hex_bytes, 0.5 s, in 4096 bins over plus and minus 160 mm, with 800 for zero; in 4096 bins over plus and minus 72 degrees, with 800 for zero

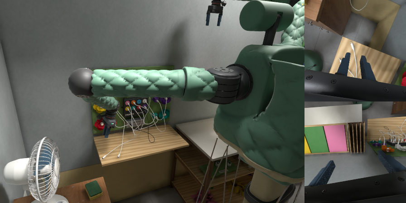R 444 23 1577, 0 100 0, -83 0 -56, 110. L -270 733 1154, -22 96 -15, -54 1 84, 26. Base. Camera 906, 2 38 92, 100 -5 0

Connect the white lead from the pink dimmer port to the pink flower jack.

7FF7F28048008008000007217E6CC89309EF57FC31800801801
